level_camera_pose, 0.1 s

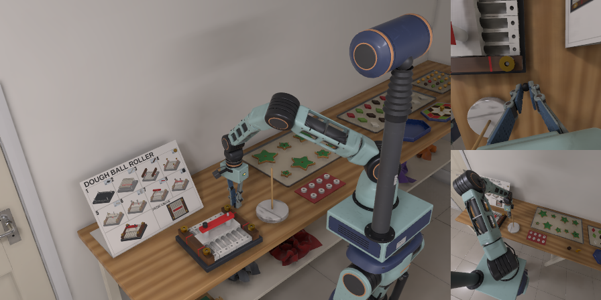R -31 1164 1505, -2 100 0, -75 -1 66, 16. Base. Camera 1210, -3 52 85, 100 6 0
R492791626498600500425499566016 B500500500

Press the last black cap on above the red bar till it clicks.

R492778625499600500425499566007
